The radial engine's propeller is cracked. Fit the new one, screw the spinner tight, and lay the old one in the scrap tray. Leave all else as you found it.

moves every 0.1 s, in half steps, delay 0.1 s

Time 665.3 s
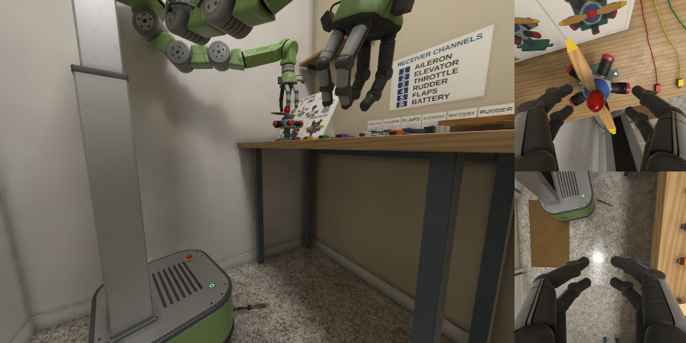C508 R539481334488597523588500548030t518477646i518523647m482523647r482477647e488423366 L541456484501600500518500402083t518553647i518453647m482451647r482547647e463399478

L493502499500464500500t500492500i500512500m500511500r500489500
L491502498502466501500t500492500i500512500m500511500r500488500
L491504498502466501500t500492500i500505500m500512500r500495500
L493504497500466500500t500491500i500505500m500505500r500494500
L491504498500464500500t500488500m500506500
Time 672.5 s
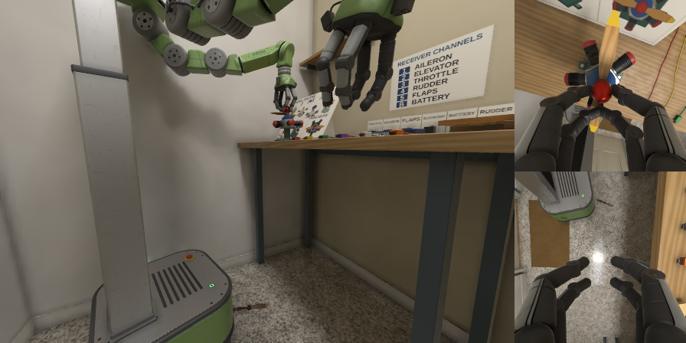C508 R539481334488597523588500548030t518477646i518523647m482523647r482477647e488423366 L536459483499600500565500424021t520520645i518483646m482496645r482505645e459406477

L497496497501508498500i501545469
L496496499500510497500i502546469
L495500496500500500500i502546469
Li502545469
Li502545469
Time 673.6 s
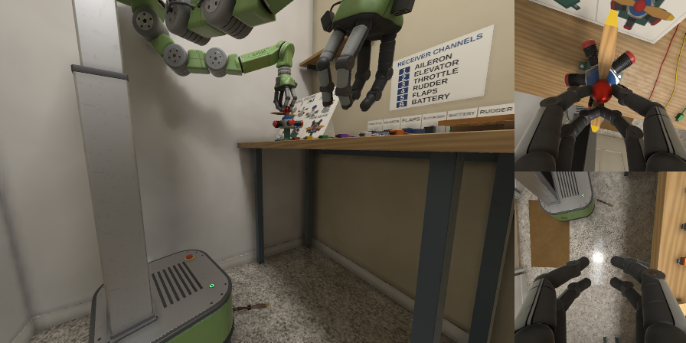C508 R539481334488597523588500548030t518477646i518523647m482523647r482477647e488423366 L536459484499600500563500422021t520520646i518483646m482496645r482505645e459406477

L496500499501518498500i503545469
L496500499500518500500i503546469
L493500497500516500500i503546469
L489498494500516500500i503545469
R497502495 L489498494500514500500i503544470
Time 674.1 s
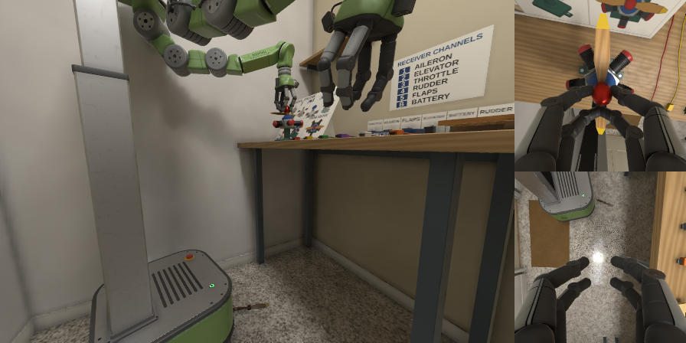C508 R540481334487597523588500548030t518477646i518523647m482523647r482477647e488423366 L537459485500600500552500415019t519520645i518484646m482496645r482505645e459406477

L489498494500514500500i503544470
L488498496500514500500i503544470
L488498496500516500500i504544470
L488500496500516500500t498467482i504544470
L488498496500514500500i504543470
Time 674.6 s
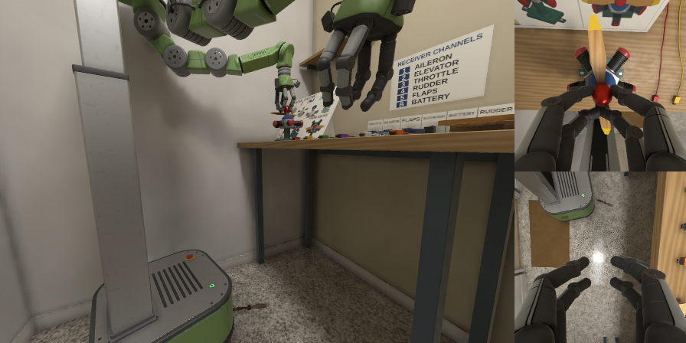C508 R540481334488597523588500548030t518477646i518523647m482523647r482477647e488423366 L537459485500600500541500409019t520520645i518485646m482496645r482505645e458405478

L487498494500514500500i504543470
L487498494502516501500i504543470
L487498494500516503500i504543470
L487498494499516502500i504543470
L484500495500516500500i504543470
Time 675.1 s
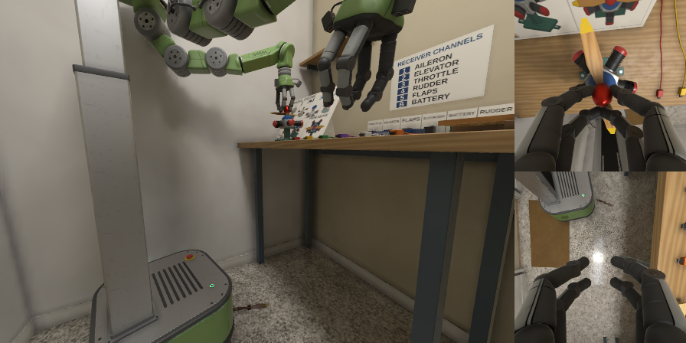C508 R540481334487597523588500548030t518477646i518523647m482523647r482477647e488423366 L537459486499600500529500404018t520519645i518485645m482496645r482505645e458404478

L484500495500516500500i504543470
L484500495500516500500
L484498495499516502500
L484500495499516502500
L482500493500514500500
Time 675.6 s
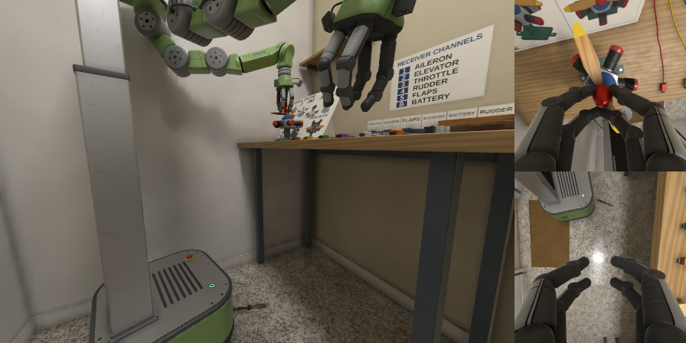C508 R540481334487597523588500548030t518477646i518523647m482523647r482477647e487423367 L537459486500600500518500402017t520519645i518485645m482496645r482505645e458404478

L479500494500510500500
L478498492499506502500
L477498494499504502500
L477498494499504502500
L477498494499506502500
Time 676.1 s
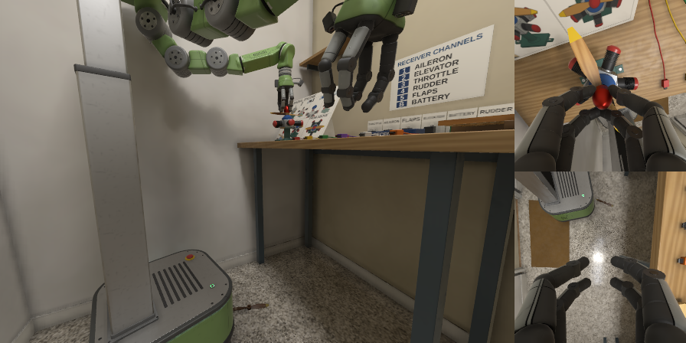C508 R540482334487596523588500548030t518477646i518523647m482523647r482477647e487424367 L538459486500600500511500401014t520517645i518487645m482496645r482505645e457404478

L478498495499508502500
L478498495500512500500
L477498497500514500500
L477498497499514502500
L477498497499510502500
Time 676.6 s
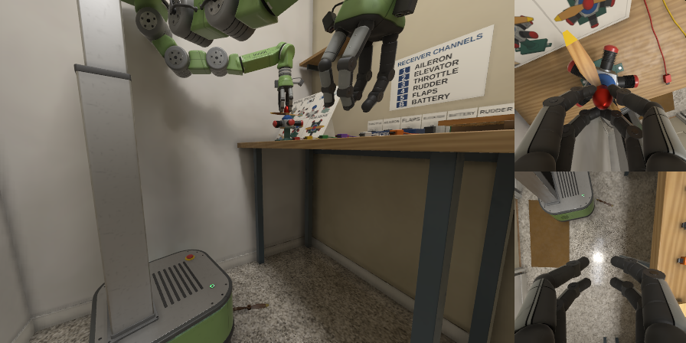C508 R540482334487597523588500548030t518477646i518523647m482523647r482477647e487423367 L538459487500600500502500400013t520517645i518488645m482496645r482505645e457404478

hold
L475498495
hold
R494500498 Lt498476487i500534478m500535474r500465475
R498496512503502500500 L480498496t499490496i500514493m500515492r500485492
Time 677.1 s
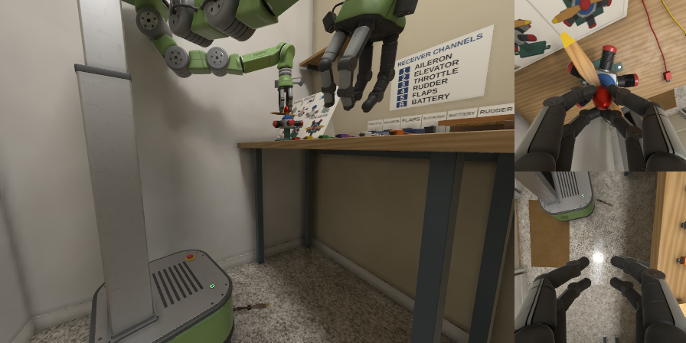C508 R540482334487597523588500548030t518477646i518523647m482523647r482477647e487424367 L538459487500600500500500400013t521517645i518488645m482496645r482505645e457404479

R504490529507502501500 L485498496t500501500i500500501m500500501r500500501
R511482556513504500500 Li500499500m500499500r500501500
R522478577517508501500 Lt499501500i500499500m500499500r500501500
R529476591522508502500 Lt499500499i500500499m500499499r500501499
R534476595523508503500 L498502496t499501499i500499499m500495500r500505500
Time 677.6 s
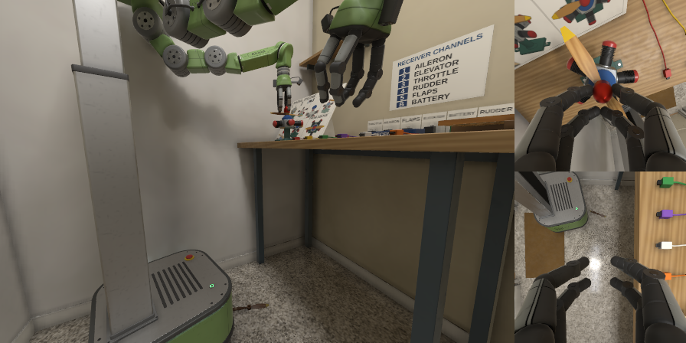C508 R543476351489593534590495544030t518477646i518523647m482523647r482477647e488418371 L535458487500600500499500400026t521524647i518482647m482493646r482508646e458403479

R536478596523508503500 L505488497t498508499i500491499m500483500r500518500
R534478597523508503500 L505470497502500501500t498510500i500489499m500481501r500518501
R527472597522506505500 L500446497i500491500m500484501r500514501
R519468598522506505500 L491436498t499501501i500496501
R513464598520506504500e500488538 L478444505500490500500t500497501i500500501r500503500
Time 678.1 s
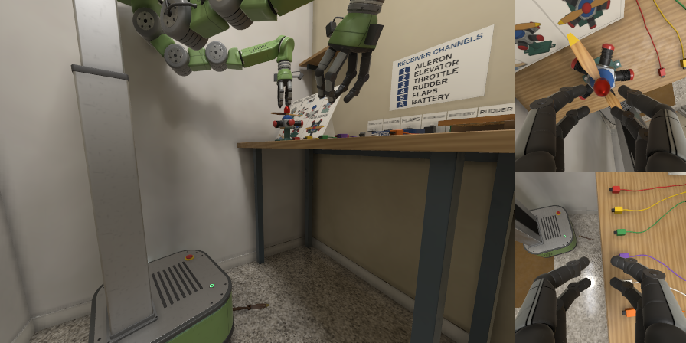C508 R551469375488586550592491537030t518477646i518523647m482523647r482477647e490412376 L537450487500600500499500400046t519533646i518472646m482474647r482526646e459399478

R513464598520506504500 L461468513500480500500t500495500
R510464598522504505500e501502537 L445492520500470500500t500496500r500501500
R507466599521502506500e501508537 L437508524502464501500
R506466597519502508500e501508537 L433516528500462503500
R503464598519502508500e498508537 L432516527500462503500
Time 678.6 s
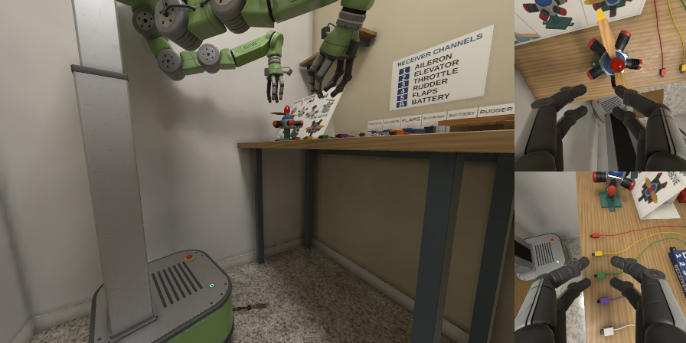C508 R553459402487576564594490532030t518477646i518523647m482523647r482477647e489410384 L525444492500600500522500403040t519528647i518472647m482472647r482527646e451400480

R496464597518500507500e495512537 L429516527500460503500
R490464598518500507500 L429516527500460503500
R485464598516498508500e495514537 L430520529502460501500e450520521
R480464597516498508500e497516536 L432522527502462501500
R474468595515496510500e497518536 L429526527500462503500
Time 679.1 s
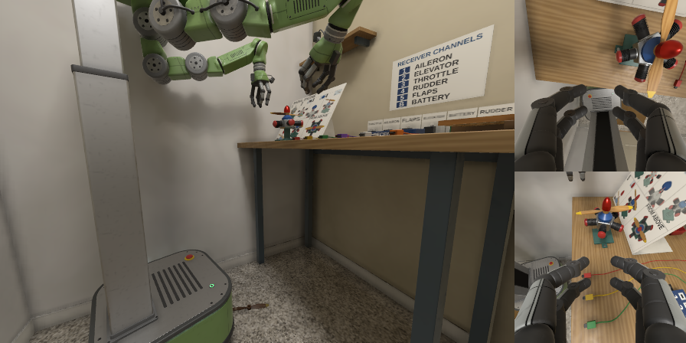C508 R551449430481565574595492531030t518477646i518523647m482523647r482477647e487411392 L507448501500600500555500417040t519528647i518472647m482472647r482528647e435407483

R470468594514494509500e497520536 L428530529500460503500e479518516
R464470592514492509500 L426536530500460503500
R458470590512490507500 L425538529500462500500
R449474588511488509500 L426540528502462501500
R442476584509488508500 L432538527502464501500
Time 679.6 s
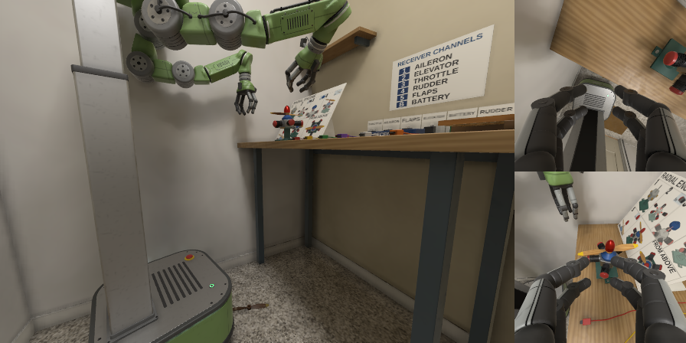C508 R542440456472555578593495537030t518477646i518523647m482523647r482477647e483414399 L488457509500600499581499441040t519528647i518472647m482472647r482528647e419415484

R436478579508486506500 L444532521502470501500
R432482574505484507500 L456524516502478501500
R428484570505482507500 L470518509500484503500
R420488567505480507500 L482512503500490503500
R417492558505478504500 L489508501502494501500
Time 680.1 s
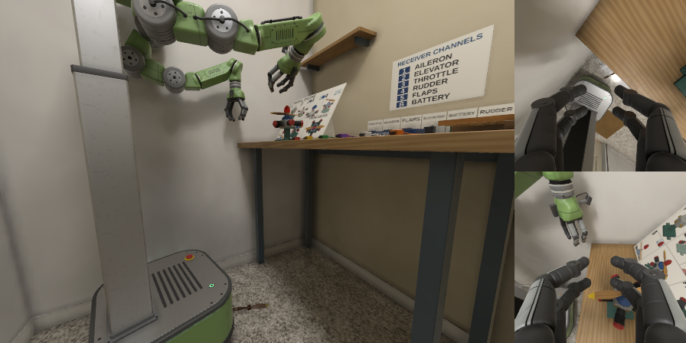C508 R524435478457549576587499550030t518477646i518523647m482523647r482477647e477413405 L476463515500600500592500461040t519528647i518472647m482472647r482528647e408422483

R417492548503478503500 L491506498500496500500
R433484535503480500500 L495502496500498500500
R450482524503486497500 L498500496
R467482515504490495500
R478484508504494495500
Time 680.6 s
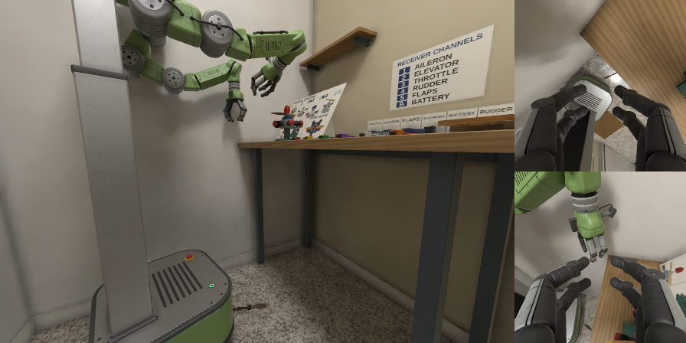C508 R505435489444547568578502563030t518477646i518523647m482523647r482477647e472415408 L475464516499600500593500463040t519528647i518472647m482472647r482528647e407422482

R487482503503496497500
R494482501503496497500
R498484499
hold
hold
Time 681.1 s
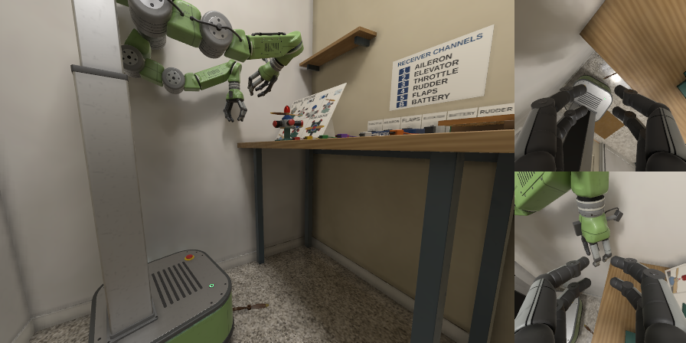C508 R502435491442547566575501566030t518477646i518523647m482523647r482477647e471415409 L475464516499600500593501463040t519528647i518472647m482472647r482528647e407422482

hold
B499498502
B495490508
B488478517
B482466527
B477456535
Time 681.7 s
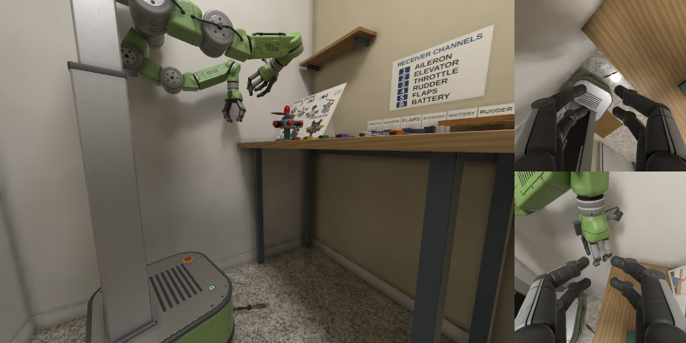C508 R501436489439547564573502568030t518477646i518523647m482523647r482477647e472415405 L473464513499600499594500466040t519528647i518472647m482472647r482528647e406422478

B474448540
R503480493 B472444543
B472442546
B473444545
Re525498526 B476452539
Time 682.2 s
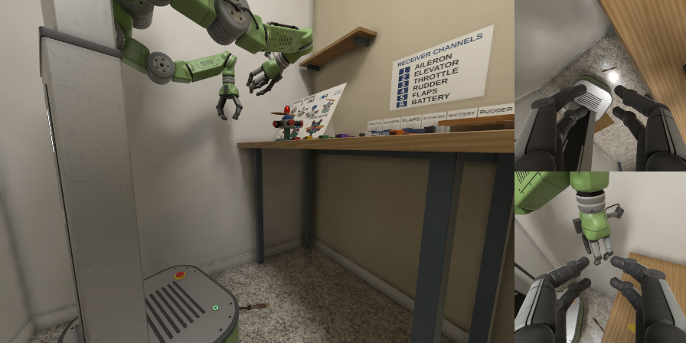C508 R501438470429546554562504579030t518477646i518523647m482523647r482477647e480416385 L470464490498600500598502481040t519528647i518472647m482472647r482528647e404422447

R480460499 L475500495 B480461531
B484471523
R504468508 B490483514
L502508501 B497493506
B501499506
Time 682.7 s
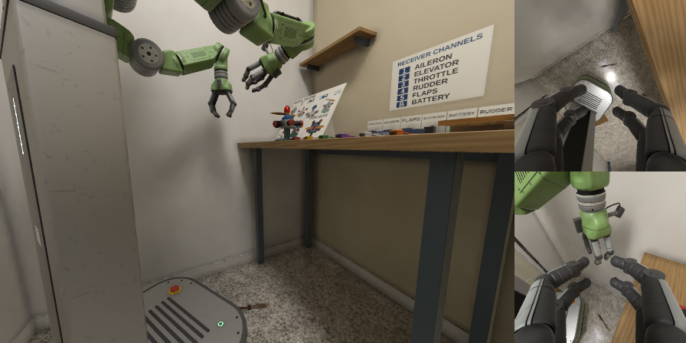C508 R498437459425546547554503584030t518477646i518523647m482523647r482477647e487417372 L465463476499600500600501490040t519528647i518472647m482472647r482528647e405423425

B501499514
B499498525
B499496535
B499495543
B499494551
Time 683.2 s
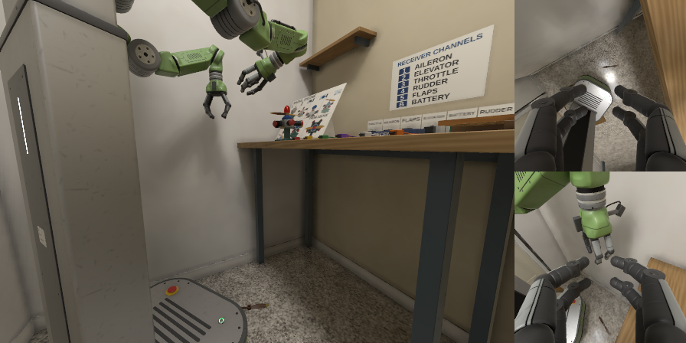C508 R489438466420546539546504589030t518477646i518523647m482523647r482477647e488417377 L455463480499600500600501500040t519528647i518472647m482472647r482528647e401423422

R506464502 B498494558
L497506497 B499493565
B498493572
B497494579
B496495581
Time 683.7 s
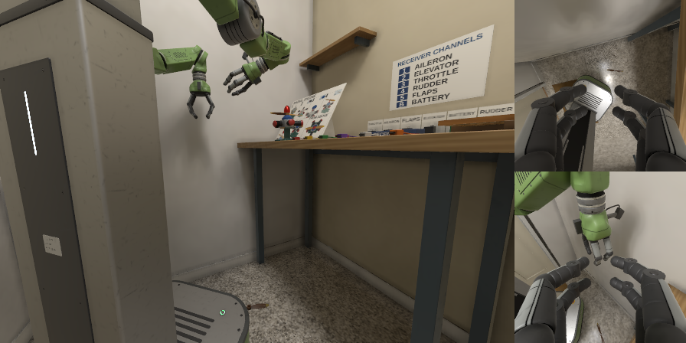C508 R473435475414546522526502597030t518477646i518523647m482523647r482477647e489417388 L436463481499600500598501521040t519528647i518472647m482472647r482528647e395423416

R475494524 L476510520 B497493583
B499491583
R483518525 B501490584
B502490582
R507502495 B501490579
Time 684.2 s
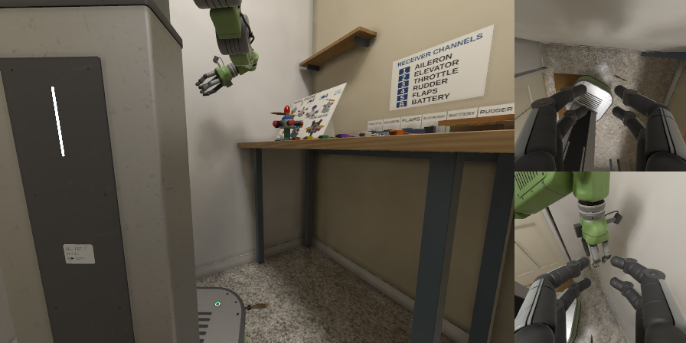C508 R438433484412547496495500600030t518477646i518523647m482523647r482477647e482416409 L401464478500600499587501550040t519528647i518472647m482472647r482528647e385424406

B499490576
B498491572
B498493568
B499494562
B500495555
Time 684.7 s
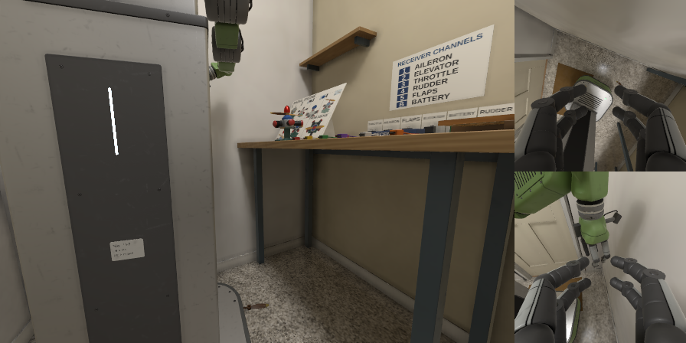C508 R412433481416547473469499595030t518477646i518523647m482523647r482477647e474416421 L379463465500600500570501571040t519528647i518472647m482472647r482528647e380424391

B500495547
B499496538
B499497529
B499498519
L497502497 B500499510
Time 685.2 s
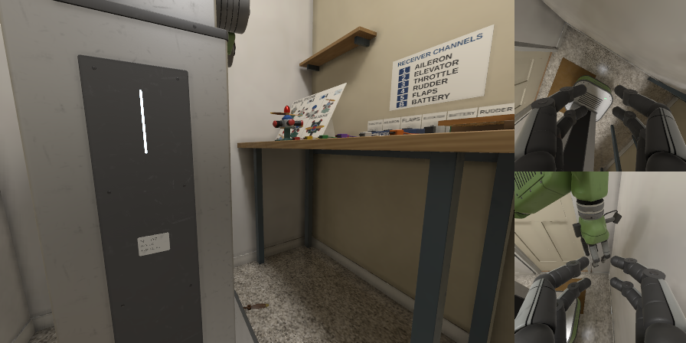C508 R398433477421547461455499589030t518477646i518523647m482523647r482477647e466416427 L367464456500600499559501581040t519528647i518472647m482472647r482528647e379424382

hold
hold
hold
hold
hold
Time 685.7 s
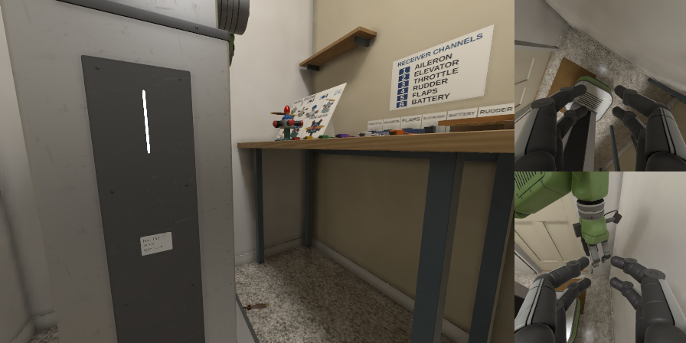C508 R397433477421547460454500589030t518477646i518523647m482523647r482477647e466416428 L366464456500600499558501581040t519528647i518472647m482472647r482528647e379423382

L499502494
R497506495 L498506496
R495512496e509506508 L497512497e507504513
R497520497e508514509 L497518497e506512515
R497528497500500500500e508520509 L497526497e507520513
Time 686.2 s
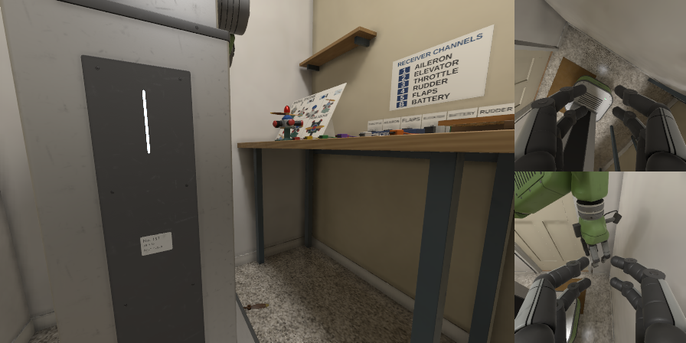C508 R397434477421547460454499589030t518477646i518523647m482523647r482477647e466417428 L366465456500600499558501581040t519528647i518472647m482472647r482528647e379424382

R497532497e509526508 L498532499e507526513
R497538495e509532508 L500540497e507532513
R497544495e509536508 L498544496e507536513
R495552496e509540508 L497550497e507540513
R497558497e508544509 L497556497e507544513
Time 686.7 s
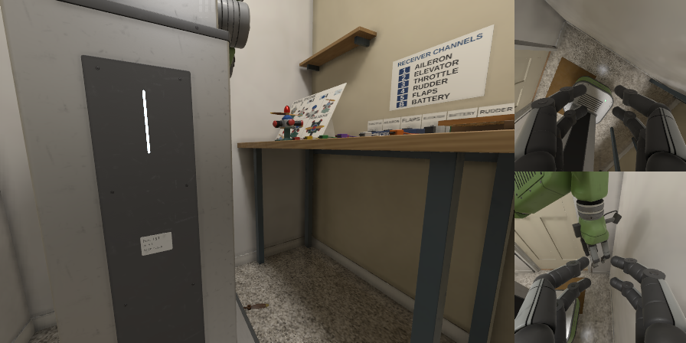C508 R397444477421547460454499589030t518477646i518523647m482523647r482477647e466426427 L366475456500600499558501581040t519528647i518472647m482472647r482528647e379433382

R497556497e508544509 L497556497e506546512
R497550497e509542508 L497552497e506544512
R495544496e508540509 L498546496e506540512
R497546495e508540506 L500548497e506538512
R497544495e509538508 L498544499e507536513
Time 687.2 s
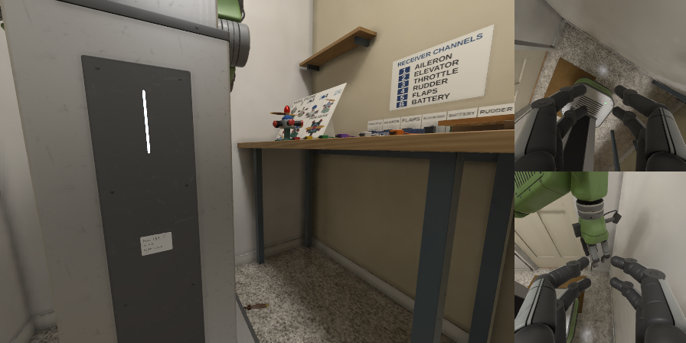C508 R397457477421547460454499589030t518477646i518523647m482523647r482477647e466438428 L366488456500600499558501581040t519528647i518472647m482472647r482528647e379446382

R497544497e508538509 L497544497e506536512
R497546497e508538509 L497544497e506538512
R497546497e507538508 L498546496e506538512
R497544497e508538506 L498546499e506538512
R498544496e508538506 L498544499e506536512
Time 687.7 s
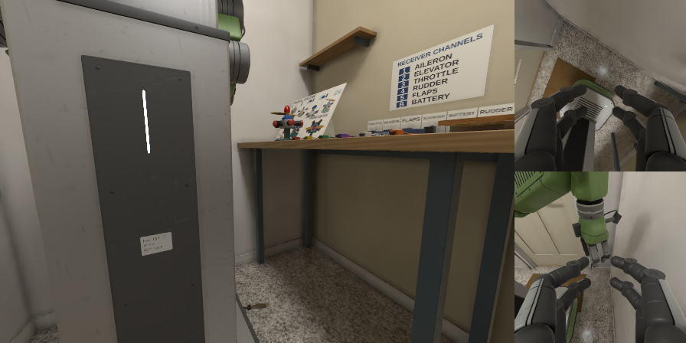C508 R397469477421547460454499589030t518477646i518523647m482523647r482477647e466450428 L366499456500600499558501581040t519528647i518472647m482472647r482528647e379458382

R498544496e508538506 L497542497e506536512
R497542497e507538508 L498542496e506534512
R497542497e507538508 L498542496e506536512
R497546497e508538506 L498546499e506538512
R498546496e508538506 L498546499e506538512
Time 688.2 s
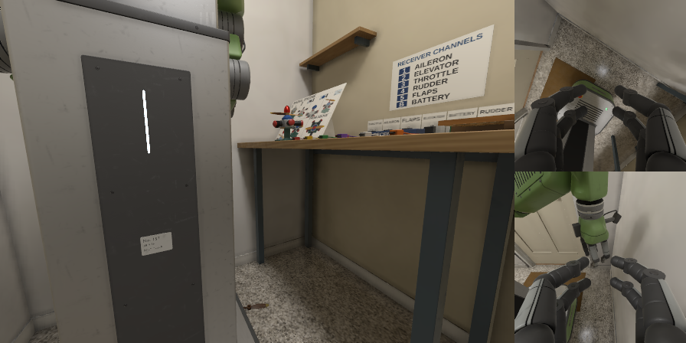C508 R397480477421547460454499589030t518477646i518523647m482523647r482477647e466461428 L366510456500600499558501581040t519528647i518472647m482472647r482528647e379469382

R497544495e508538506 L498544499e506536512
R495542496e507538508 L497542497e506534512
R497542497e507536508 L497542497e507534511
R497542497e507536508 L500542497e507534511
R497542497e508536506 L500542497e507534511
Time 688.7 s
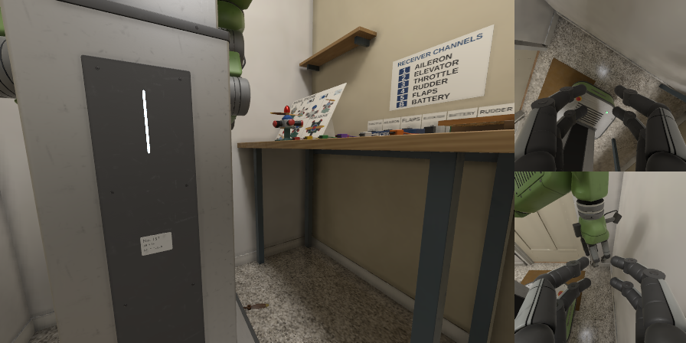C508 R397491477421547460454499589030t518477646i518523647m482523647r482477647e466472428 L366521456500600499558501581040t519528647i518472647m482472647r482528647e379480382

R497540497e508536506 L497540497e506534512
R498542496e508536506 L497544497e504536511
R498542496e508538506 L498544499e505534509
R497542497e507536508 L498542499e505532509
R497540497e507534508 L498538499e504532511
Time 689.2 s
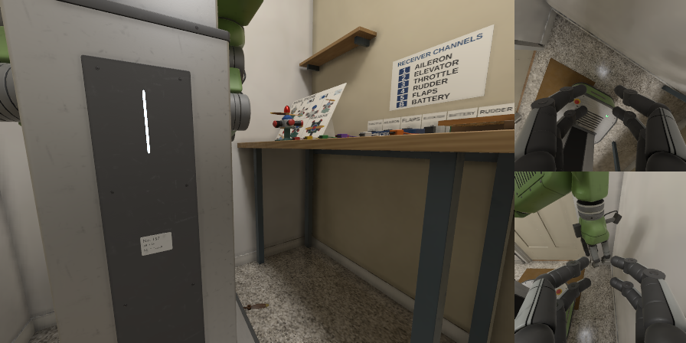C508 R397501477421547460454499589030t518477646i518523647m482523647r482477647e466483428 L366532456500600499558501581040t519528647i518472647m482472647r482528647e379490382

R497542497e508534506 L500540497e505534509
R498540496e508534506 L500540497e505532509
R500538497e508534506 L497540497e505532509
R498540499e507534508 L497540497e504532511
R497540497e507534508 L498540499e505532509
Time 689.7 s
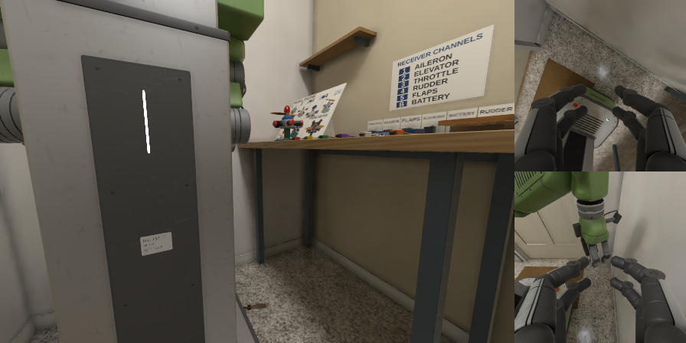C508 R397511477421547460454499589030t518477646i518523647m482523647r482477647e466493428 L366542456500600499558501581040t519528647i518472647m482472647r482528647e380500382

R497538497e506534505 L498538499e505530509
R497538497e506534505 L498538499e505530509
R497538497e506534505 L500538497e505530509
R498538496e506532505 L500538497e505530509
R498536496e506532505 L498538499e505530509
